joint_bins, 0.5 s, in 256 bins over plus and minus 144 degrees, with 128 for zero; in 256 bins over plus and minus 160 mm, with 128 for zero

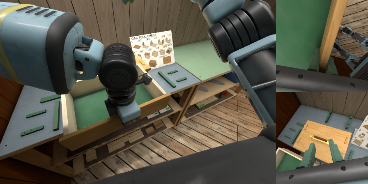R joints 118 12 -47 46 78 -89 -14, 663 -104 532, 46 51 -72, 74 -67 0, 34. L joints 135 8 -105 113 113 -71 22, 326 -19 250, 4 2 -100, -97 -26 -4, 12. Torso joints 488. Base. Head -13 45. Camera 132 -18 573, 69 -16 -71, -22 -98 0

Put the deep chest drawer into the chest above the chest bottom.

128 128 128 128 128 128 128 79 119 117 121 124 119 135 136 0 129 128 128 128 128 128
